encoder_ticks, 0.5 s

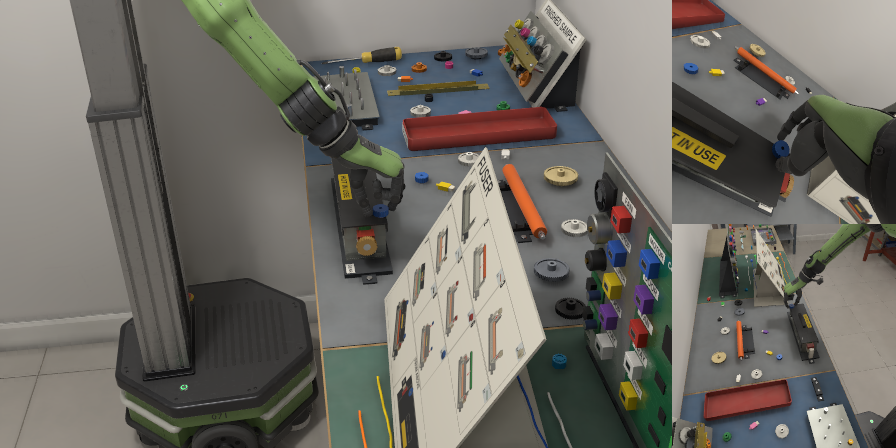R joints -53 90 75 13 93, 354 -601 99, 0 0 -100, 100 -6 0, 13, tips 8 28 124, 22 68 126, 6 43 70, -10 41 62. Torso joints 840. Base. Camera 158 -1817 843, 8 84 -53, 99 -14 -6
1442,3075,2904,2192,3110,13,8,28,124,22,68,126,6,43,70,-10,41,62,840,0,0,2048

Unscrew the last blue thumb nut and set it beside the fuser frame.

1443,3075,2905,2191,3109,0,13,46,119,18,48,121,6,43,69,-10,41,61,840,0,0,2048
